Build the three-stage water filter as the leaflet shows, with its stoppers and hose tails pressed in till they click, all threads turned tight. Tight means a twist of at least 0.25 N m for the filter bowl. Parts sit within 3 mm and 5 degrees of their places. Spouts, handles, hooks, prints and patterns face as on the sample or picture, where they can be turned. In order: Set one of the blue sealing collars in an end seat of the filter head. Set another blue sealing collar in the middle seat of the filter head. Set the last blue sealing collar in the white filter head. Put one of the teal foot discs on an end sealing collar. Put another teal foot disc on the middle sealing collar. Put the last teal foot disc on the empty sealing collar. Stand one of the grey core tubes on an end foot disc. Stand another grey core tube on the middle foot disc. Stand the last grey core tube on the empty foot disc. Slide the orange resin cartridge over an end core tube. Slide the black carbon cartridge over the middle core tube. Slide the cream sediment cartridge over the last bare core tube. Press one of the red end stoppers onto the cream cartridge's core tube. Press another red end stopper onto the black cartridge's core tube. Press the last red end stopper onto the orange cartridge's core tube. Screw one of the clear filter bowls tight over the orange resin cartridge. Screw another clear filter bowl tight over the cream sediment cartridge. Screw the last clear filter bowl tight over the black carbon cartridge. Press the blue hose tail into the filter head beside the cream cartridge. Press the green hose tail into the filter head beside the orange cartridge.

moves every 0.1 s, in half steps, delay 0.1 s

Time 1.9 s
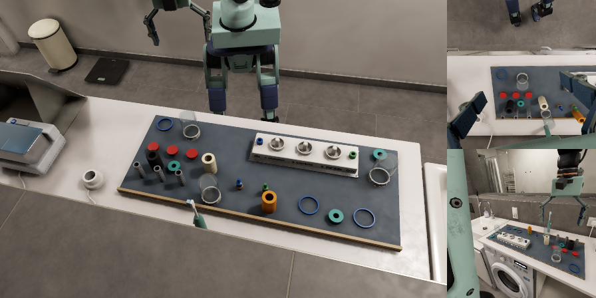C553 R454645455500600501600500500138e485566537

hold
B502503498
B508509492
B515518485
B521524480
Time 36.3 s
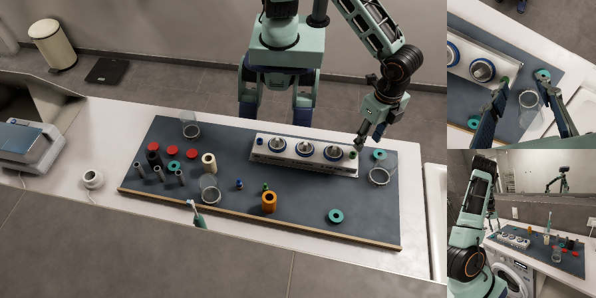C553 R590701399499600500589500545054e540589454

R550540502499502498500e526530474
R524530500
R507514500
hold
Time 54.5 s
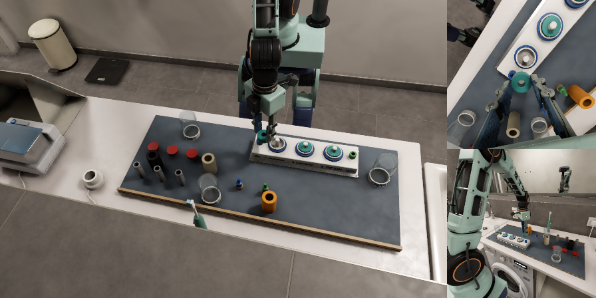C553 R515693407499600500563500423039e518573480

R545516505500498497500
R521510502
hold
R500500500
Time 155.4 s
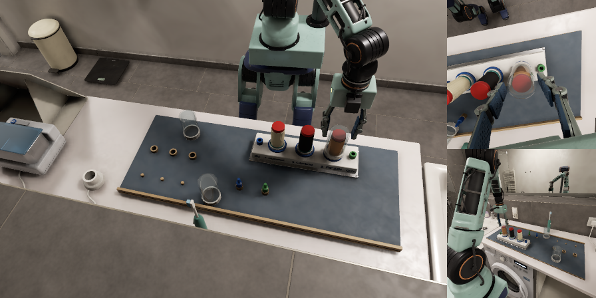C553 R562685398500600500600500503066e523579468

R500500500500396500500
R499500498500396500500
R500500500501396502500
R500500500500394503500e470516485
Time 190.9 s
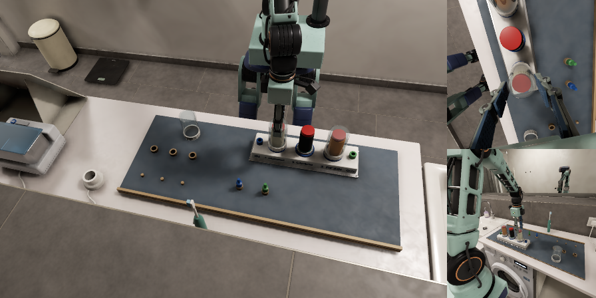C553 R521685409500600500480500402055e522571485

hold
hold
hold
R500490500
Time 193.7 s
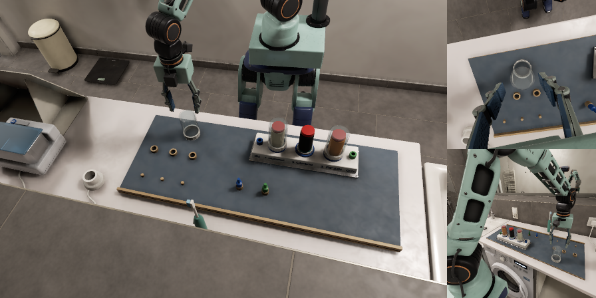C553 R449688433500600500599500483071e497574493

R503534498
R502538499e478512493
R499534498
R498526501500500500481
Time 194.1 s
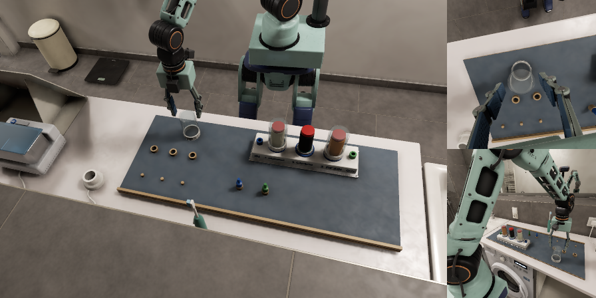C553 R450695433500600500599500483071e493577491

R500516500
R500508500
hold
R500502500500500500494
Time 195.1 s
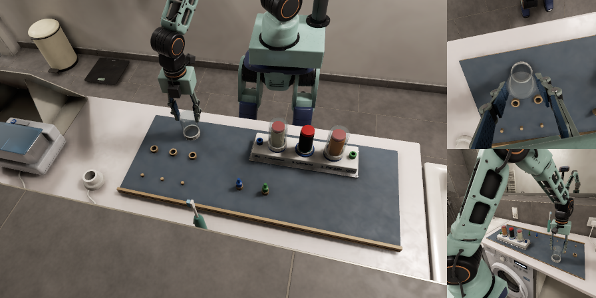C553 R450698433500600500599500484055e492577491

R503424500500462500500
R510404498500444500500
R524396493500428500500
R542406487502418499500
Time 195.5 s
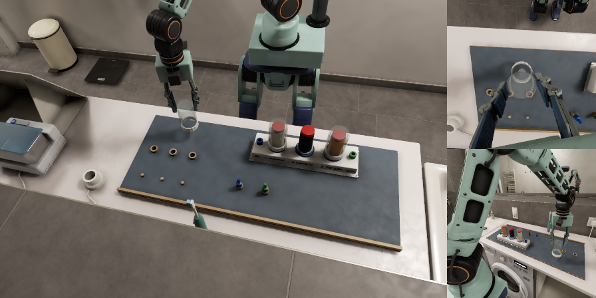C553 R451680432500600499598501519055e500572497

R564420480502410499500
R582438474500404500500
R593460472500402500500
R594476471502402499500
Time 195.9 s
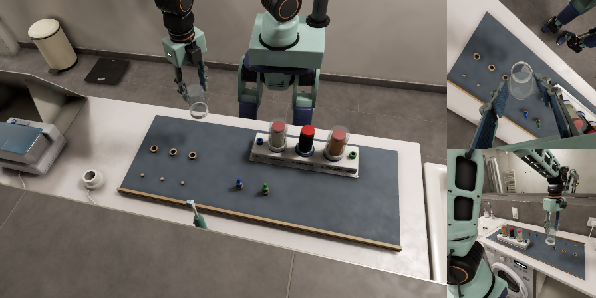C553 R463665428500600500570500572055e507569500

R595484468500400500500
R594488471500400500500
R596486469500400500500
R593486469500402500500
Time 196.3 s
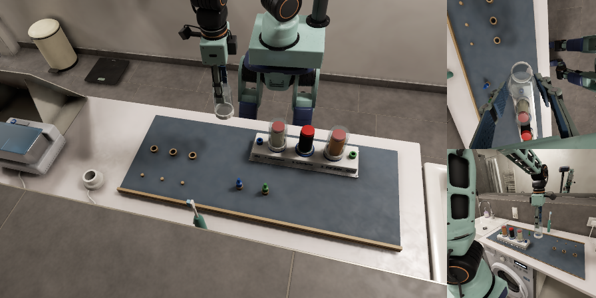C553 R487661421499600500492500600055e515567501

R595486468500400500500e501502494
R597486468502400499500
R599486470500400497500
R600486469499404498500
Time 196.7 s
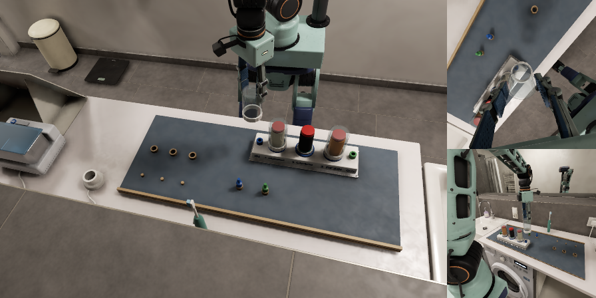C553 R508658414499600501426499567055e515568498

R604486467499408498500
R602490468500414500500
R599500467500422500500
R594514471499432498500
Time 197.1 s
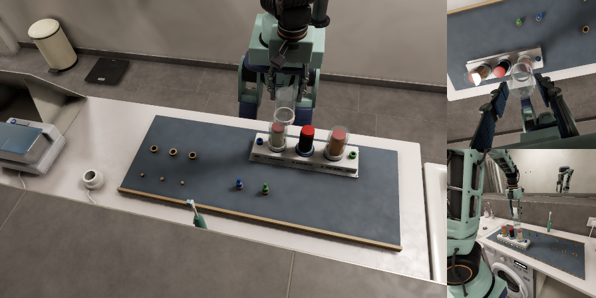C553 R527655408499600500401499512055e512570493

R564542480500452497500e464530445
R531570488500472497500e447536449
R507590495499488498500e449536458
R502598499e463530465
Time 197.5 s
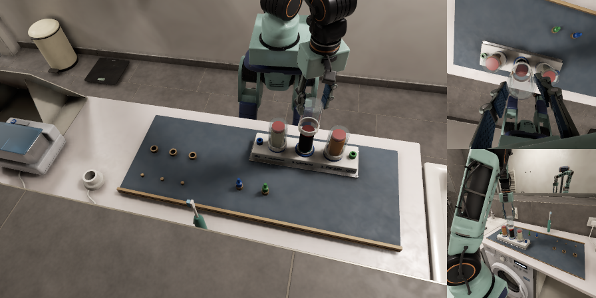C553 R542664403499600501404500473055e505576480

R501580502e482520474
R500558500e493514483
R498528501
hold
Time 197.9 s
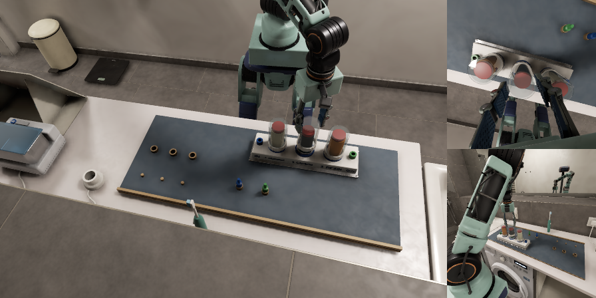C553 R542681403500600500404500472055e500581474

hold
R500498500
hold
R498504501
R497510502
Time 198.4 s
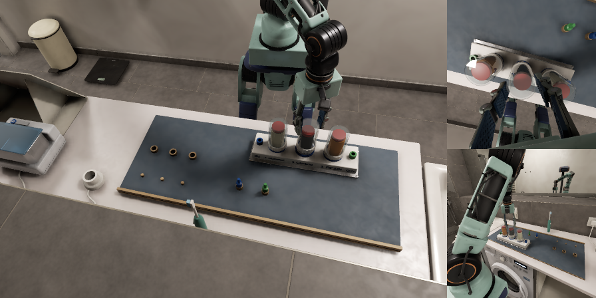C553 R542682403500600500404500472055e500582474

R497512502
R500512500
hold
hold
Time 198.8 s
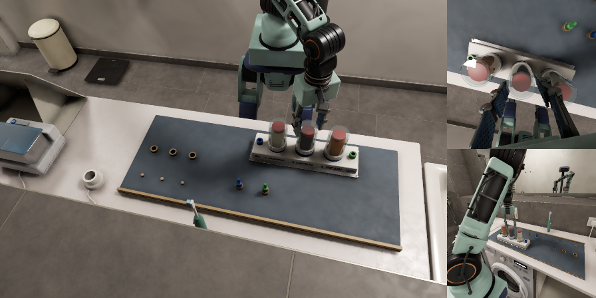C553 R542685403500600500404500472055e499582473

R501504502500526500490
R501504502500558500500
R501504502502584499500
R501502502502600499500
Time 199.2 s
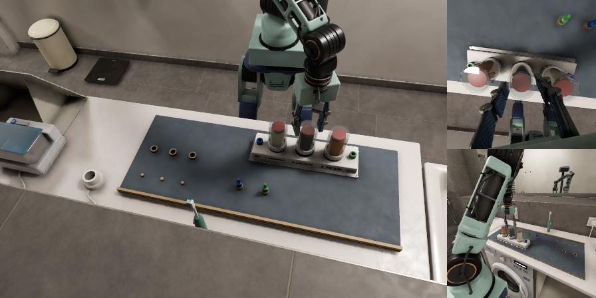C553 R542685403500600500400500492055e502581473

R501502502500608500500
R501502502499612498500
R501502502499610498500
R501502502499610498500
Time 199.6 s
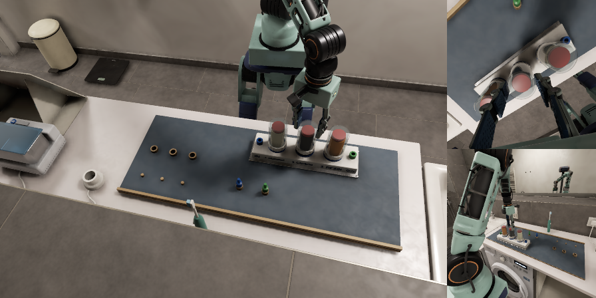C553 R542685403499600500424499565055e510577476

R501502502499610498500
R501502502499610498500
R501502502499612498500
R501502502499610498500
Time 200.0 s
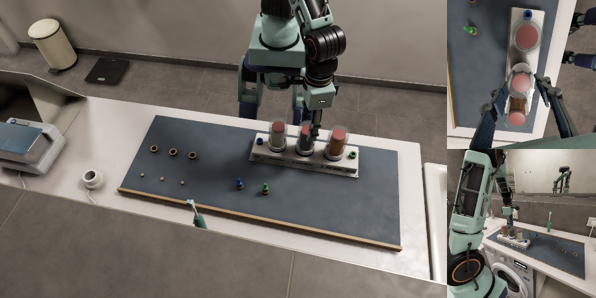C553 R542685403499600501508499600055e518575477

R501502502499610498500
R501500502499610498500
R501500502497610500500
R501500502497610500500
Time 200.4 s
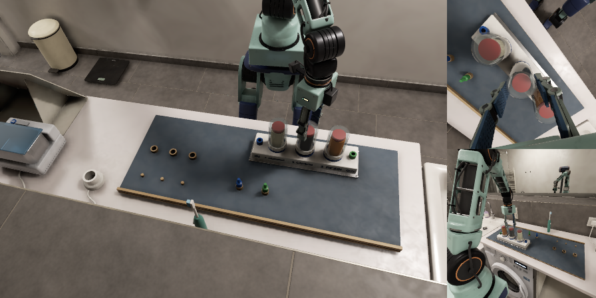C553 R542685403500600501572499569055e521574478

R501500502497608500500
R501500502500608500500
R501500502500610500500
R501500502500610500500
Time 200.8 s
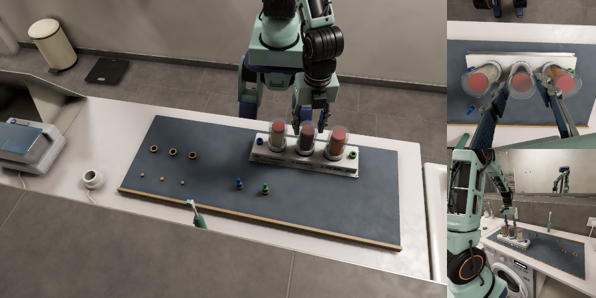C553 R542685403500600500599500483055e527573479

R501500502500610500500
R501500502500610500500
R501500502500610500500e508498501
R501500502500608500500
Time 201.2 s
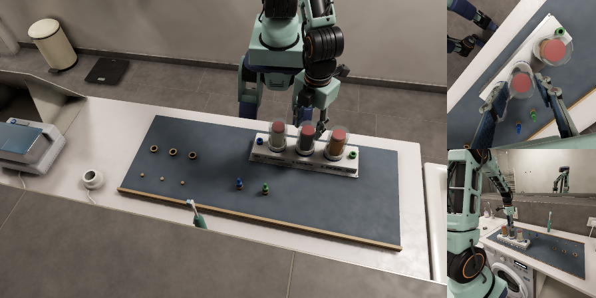C553 R542685403500600500562500421055e529572479

R501500502499610498500
R503498500499610498500
R503498500499608498500
R503498500499608498500
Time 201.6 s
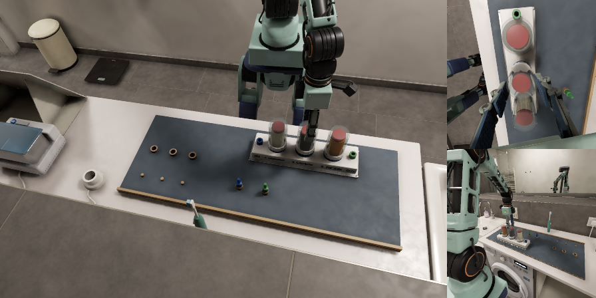C553 R542685403499600500474500404055e533572479

R503498500499608498500
R503498500499606498500
R503498500499590498500
R503498500499566498500
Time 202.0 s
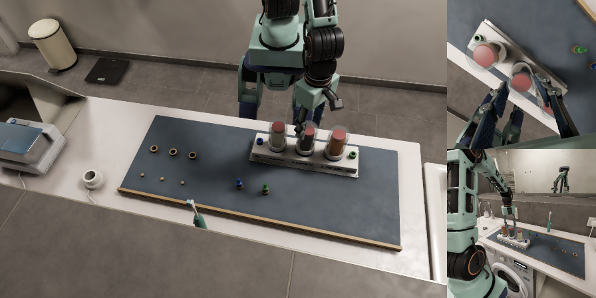C553 R542685403499600501413500451055e536572480

R503498500499538498500
hold
hold
R503498500499498498511
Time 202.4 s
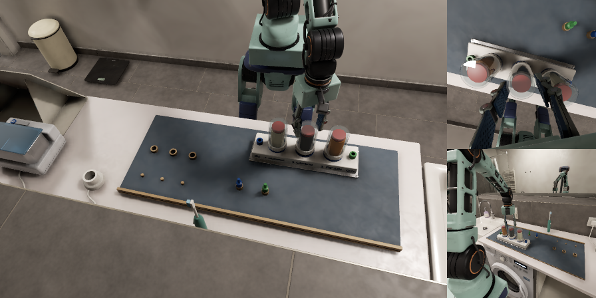C553 R542685403500600501404500473055e536572480

R503498500499494498500
R501498502499472498500
R498500501500446500500
R497500500500420500500
